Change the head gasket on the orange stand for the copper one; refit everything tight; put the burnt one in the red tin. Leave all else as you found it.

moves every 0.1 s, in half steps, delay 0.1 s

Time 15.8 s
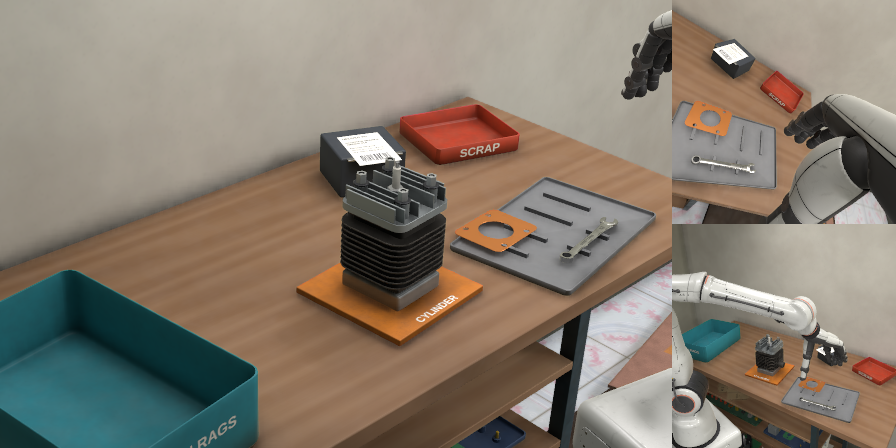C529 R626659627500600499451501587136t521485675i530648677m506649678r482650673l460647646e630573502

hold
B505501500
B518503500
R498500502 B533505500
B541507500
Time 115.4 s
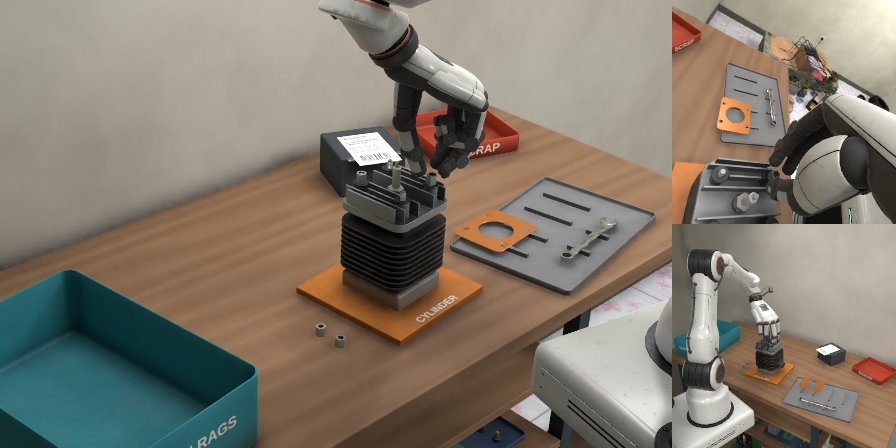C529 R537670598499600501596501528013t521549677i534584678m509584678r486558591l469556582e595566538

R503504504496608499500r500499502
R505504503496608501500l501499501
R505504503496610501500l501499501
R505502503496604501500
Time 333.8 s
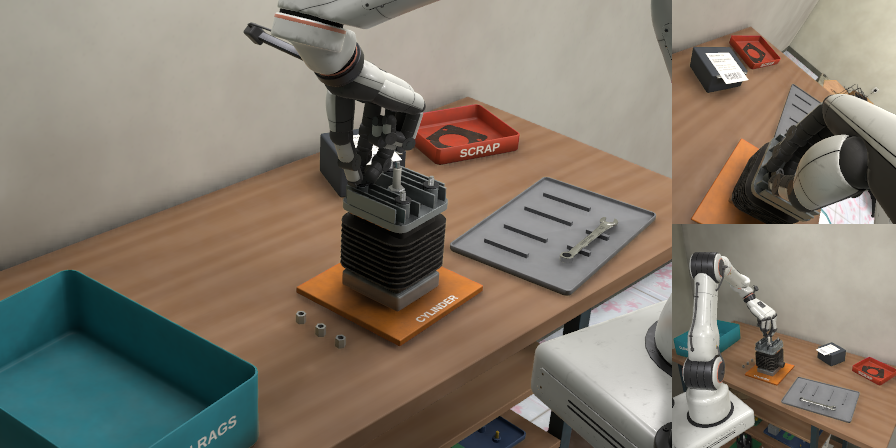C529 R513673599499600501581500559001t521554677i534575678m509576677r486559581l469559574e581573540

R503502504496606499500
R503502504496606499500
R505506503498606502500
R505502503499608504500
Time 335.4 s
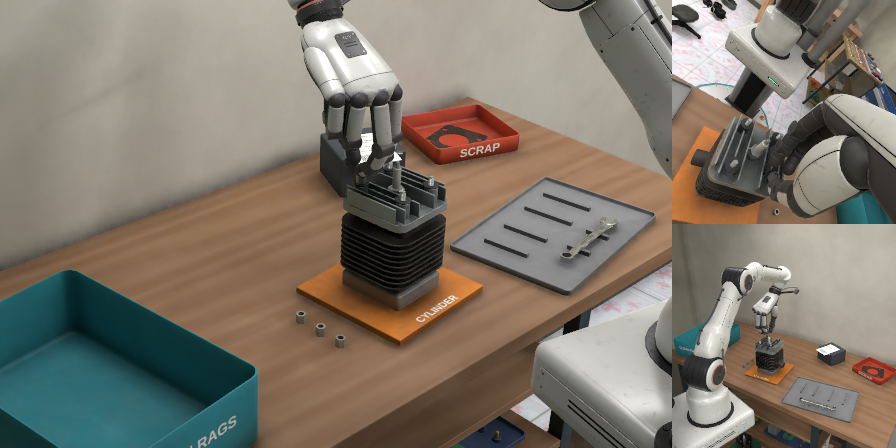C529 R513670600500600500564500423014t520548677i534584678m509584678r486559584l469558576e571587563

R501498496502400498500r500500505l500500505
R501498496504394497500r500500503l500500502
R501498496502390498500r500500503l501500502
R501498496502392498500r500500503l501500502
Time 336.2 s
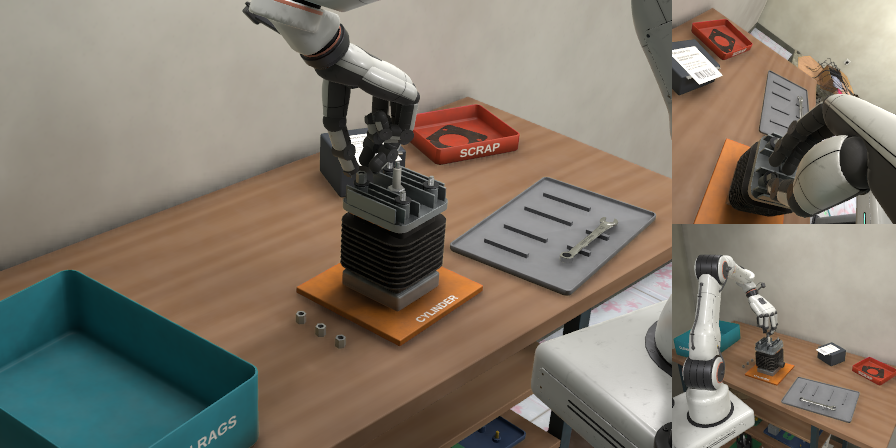C529 R513670599500600499578501563013t521549677i534584678m509584677r486557594l469556584e580573541

R504506497502448502500t500505500i500494500m500496501
R502522498502468502500l501500500
R502526498502484502500i500494500m500495500
Rt500504500i500494500m500494500
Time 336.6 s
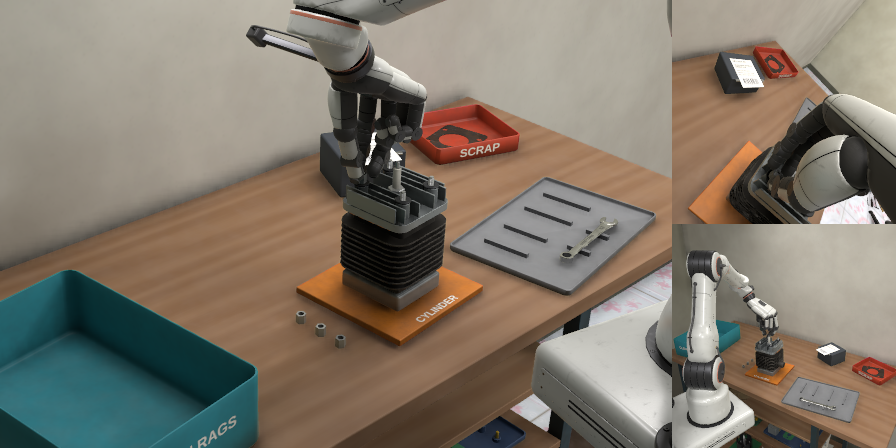C529 R513673599500600500552500585006t521553677i534579679m509581678r486557594l470555585e590568536

R504502499t501503499i499498499m500498499
Rt501507497i498496498m499497498r500501497l500500498
Rt502512496i498495497m499496497r500500496l501500496
Rr500500496
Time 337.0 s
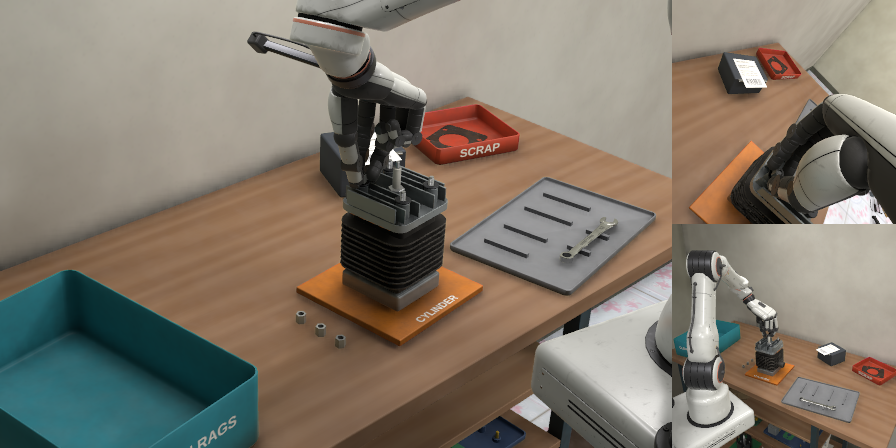C529 R513674599500600500551500586004t521553676i534578678m509579678r486557593l470556584e590568536

Rr500500496l501501496
Rr500500496l501501496
R502500500500512500500t502520493i497490496m500492496r500500496
R502500500500534500500t504532487i496484494m499486494r500501496l500501497
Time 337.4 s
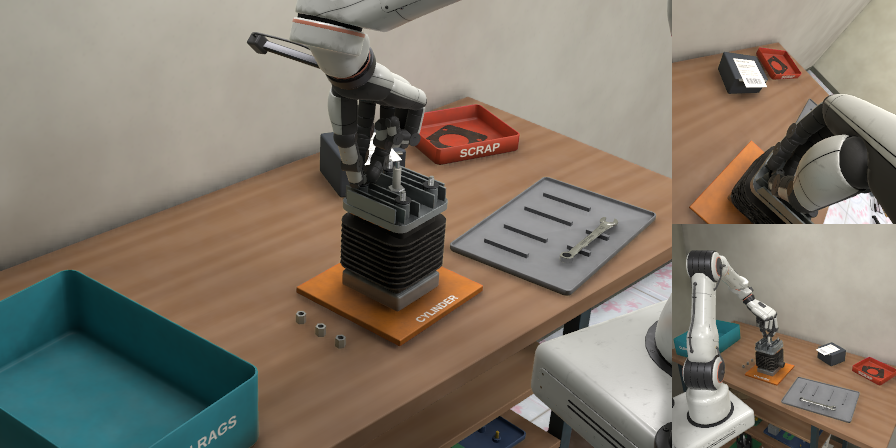C529 R513674599500600500554500584003t521554676i534578678m509579677r486557587l471557578e589568536

R502502502498562500500t505536484i496481492m499484492r499501496l500501497
R503502504498588500500i496481492r499501496l500501497
R505502505498592498500t506535484i495480491m500490495r499501497l500501497
R505502505498574498500i494482492r500501497
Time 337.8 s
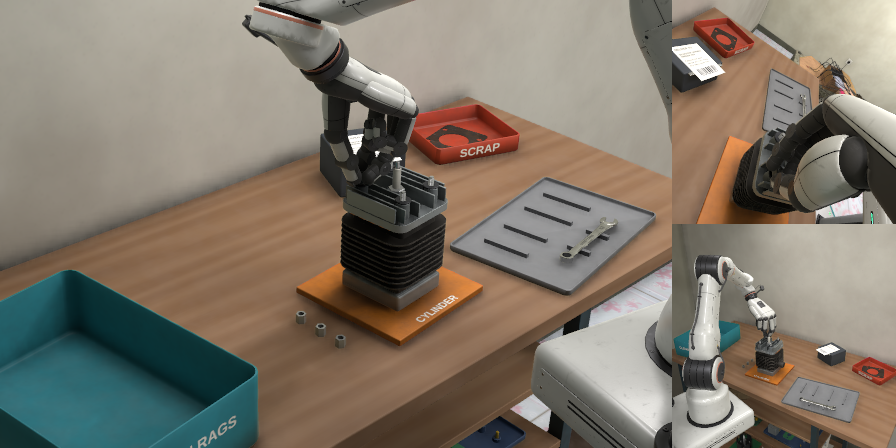C529 R513674599499600501587500549000t519557675i535576677m508573675r486558583l470558575e579573541

R505500505498562500500m499491496r500502498l500501498
R507500505498560500500i494484493m499488494
R509500505498564498500
R511500502496570499500t510532486i494483493r499502499
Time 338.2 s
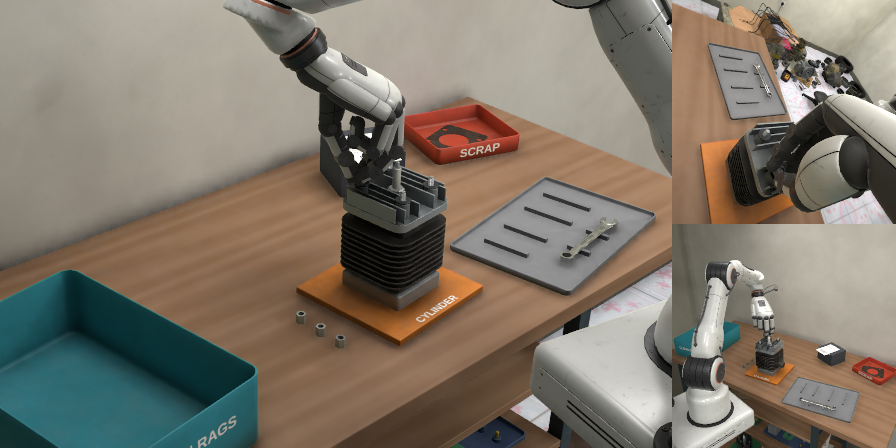C529 R512674600500600501600500496000t514560674i535574677m508567673r486559580l469559572e569583551

R511502502496574501500
R512502500496576503500
R512502500496576501500
R514502498496576501500
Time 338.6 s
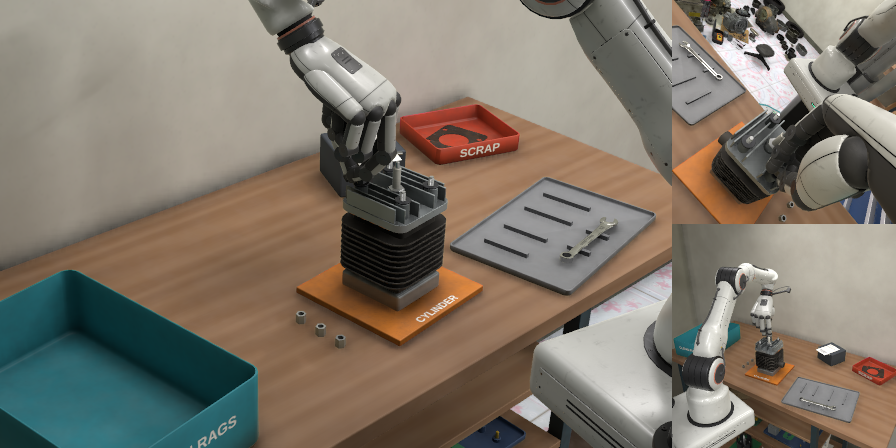C529 R512674601500600502584501445000t512564673i535572677m508568672r485561580l469559572e567588559

R513502496496576501500
R514502498496568503500t512529487m500492496
R513502496496550503500
R513504494496524501500
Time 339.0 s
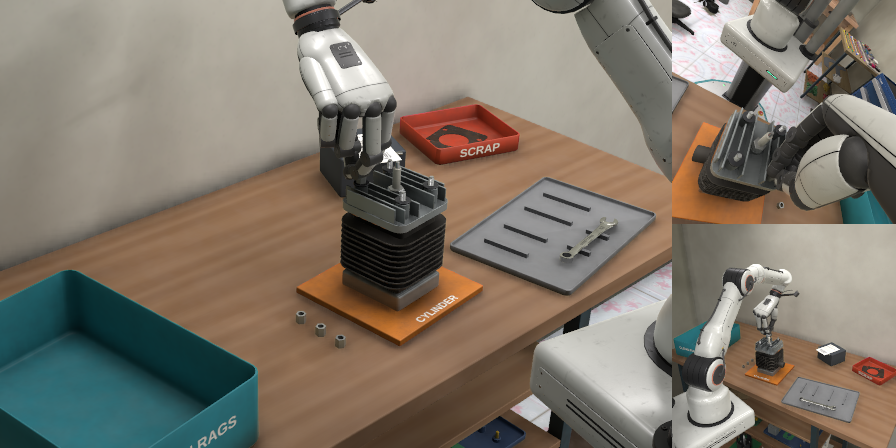C529 R512673601500600501551501414000t520561674i532566674m508567673r485561580l469559572e570588564

Rt506532485i498491496
Rm499493497
hold
R509506492500500498500t505529487i498495498m499496498r500500501l500500501
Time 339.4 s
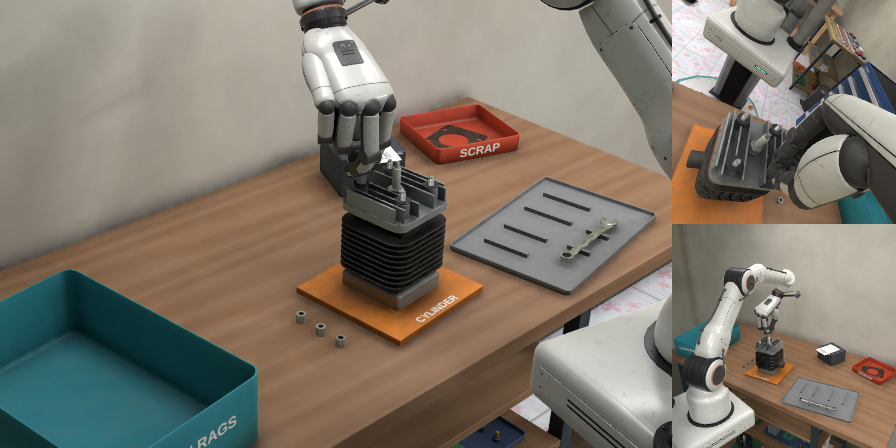C529 R513673601499600500546500411000t520561675i531563673m508566672r485561580l469559572e572587565

R509506490t503514494i501505501m500504501r500497504l502497503
Rt502496500i502513503m501514504r500499507l502496507
Rt501489502i504519505m501517506r500498508l501497510
Rt502489503i504519506m502519507l500499508
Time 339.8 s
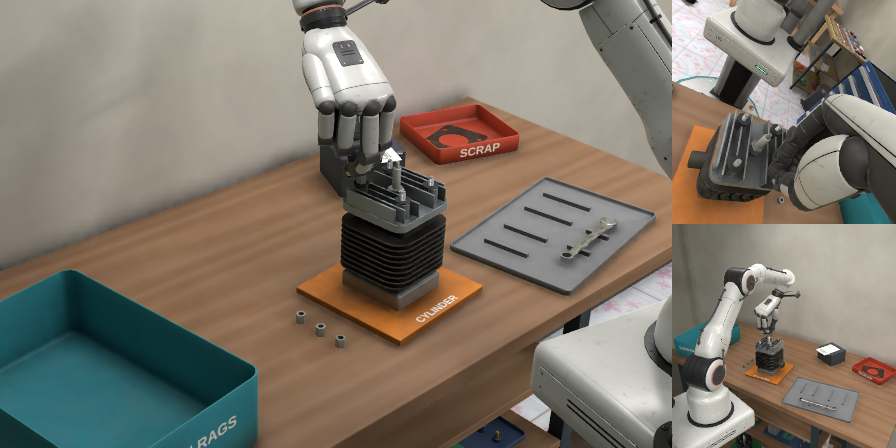C529 R513673601500600500546501411000t520560674i531565672m508567671r486559585l470556577e572587564

Rt501491503i504522507m502521509
Ri503522506m502524509r500500503l501500502
Ri503524507m502526510r500500503
Ri502526507m503528510r500500503
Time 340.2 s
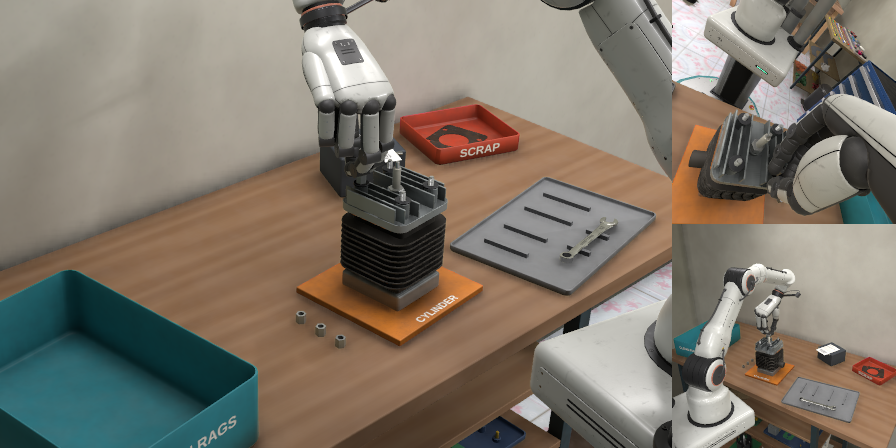C529 R513673602499600501546501411000t521550677i532572674m508571672r486558591l470555584e572587565

Ri502527507m503530511r500499502l500500501
R510506484i502528507m503532511r500499502
R511502482i502529507m504533511
R513494480498498498500i502529507m504534512
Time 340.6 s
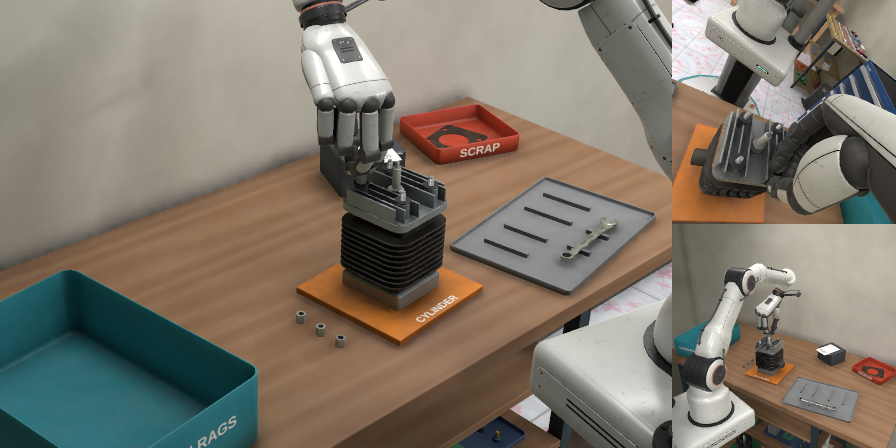C529 R512672603499600501546501411003t521550677i532576675m508574673r486557593l469555585e572587565

R513482480498494498500i503530506m505536511
R510470476496488499500t500495500i502534505m505541509
R503462471496480499500i501533504m505542507
R492466479500472498500i500503499m501510500
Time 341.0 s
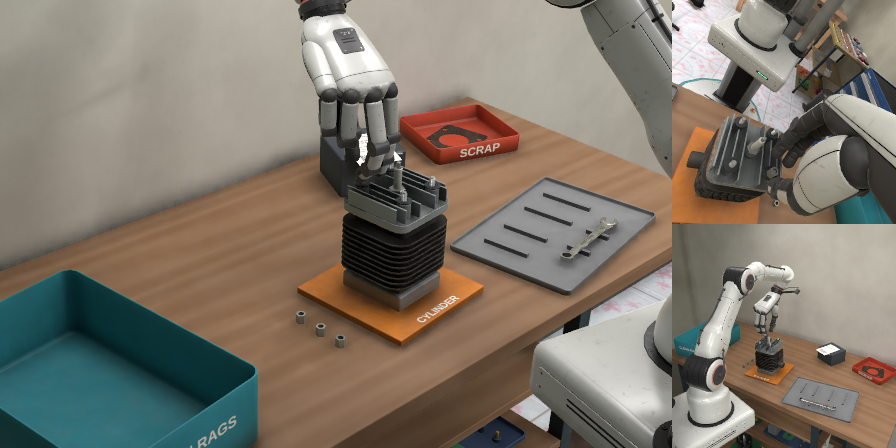C529 R513668600499600500551501414037t521548677i535606681m512608684r486557594l469555585e572586563

R479472481500468498500i499482498m497480496
R471484472500466498500i499478497m496474495
R467492461500464498500i499486498m498482496
R466496455500462500500m499492498
